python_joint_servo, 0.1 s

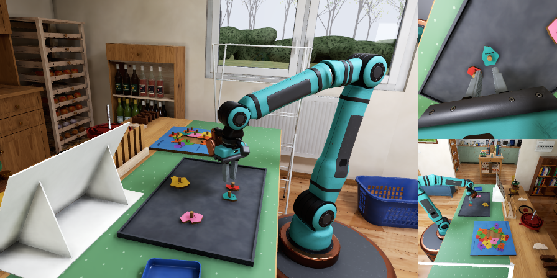R joints -32 -15 125 -1 70 74, 419 220 80, 0 -1 -100, 67 75 -1, 24. Camera 349 1089 527, 16 -93 -33, -98 -18 4
arm.servo_j([-0.555, -0.266, 2.179, -0.010, 1.230, 1.286])
arm.gripper.move(0.024)

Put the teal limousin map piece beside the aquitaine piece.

arm.servo_j([-0.594, -0.253, 2.186, 0.002, 1.206, 1.399])
